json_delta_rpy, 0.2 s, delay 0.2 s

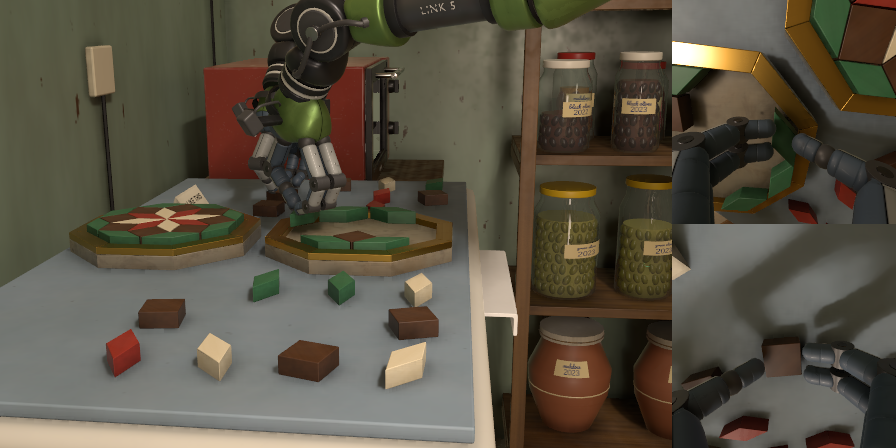R 631 -266 29, 0 0 -100, -34 -94 0, 33, tips 0 -26 130, 12 24 130, -12 24 131. L 557 -29 51, 0 0 -100, 72 -69 0, 14, tips 0 16 130, 12 -16 131, -12 -16 131. Base. Camera 373 928 273, 14 -96 -24, -99 -14 -2

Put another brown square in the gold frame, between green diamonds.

{"left": {"position": {"x": 0.3, "y": 0.1, "z": -0.6}, "rotation": {"roll": 0.1, "pitch": 0.2, "yaw": 0.0}, "grip": 0.00}}
